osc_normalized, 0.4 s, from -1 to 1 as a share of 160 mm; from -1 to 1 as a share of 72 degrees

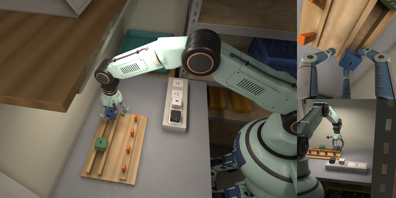R 633 -67 867, 1 1 -100, 100 0 1, 65, tips 0 -40 147, 35 20 147, -36 20 147. Base. Camera 398 439 1597, 9 -64 -76, -99 -17 2

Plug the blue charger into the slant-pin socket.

[0.000, 0.000, 0.000, 0.000, 0.000, 0.000, 0.44, 0.000, 0.071, -0.001, -0.073, -0.035, 0.003, 0.068, -0.036, 0.000, 0.000, 0.000, 0.000]
